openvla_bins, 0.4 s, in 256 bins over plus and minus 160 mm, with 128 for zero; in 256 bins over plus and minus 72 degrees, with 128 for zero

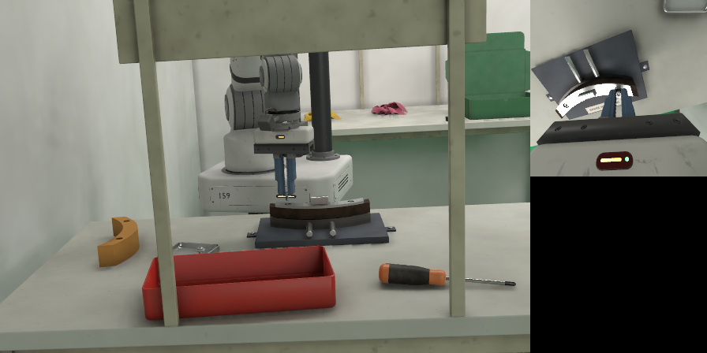R 42 23 1404, 6 98 21, -96 -1 29, 9. Camera 1255, -6 -98 -21

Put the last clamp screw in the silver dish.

92 132 108 134 198 144 0
